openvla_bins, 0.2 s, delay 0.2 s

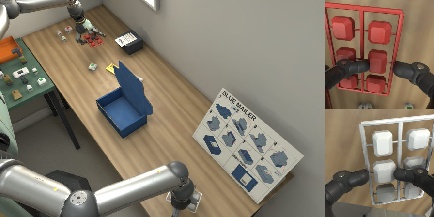R 72 365 1096, 5 50 87, 41 -80 43, 29, tips 0 -23 129, 23 78 145, 0 24 131, -23 79 145. L -430 -399 1663, 12 53 84, -82 54 -22, 27, tips 0 25 129, 23 -89 140, 0 -19 131, -23 -78 145. Base. Camera 1200, 0 -60 -80

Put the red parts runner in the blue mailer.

107 101 145 128 116 112 30 128 128 128 128 128 128 128 128 128 128 128 128 132 156 102 127 154 163 25 128 128 128 128 128 128 128 128 128 128 128 128 128 128 128
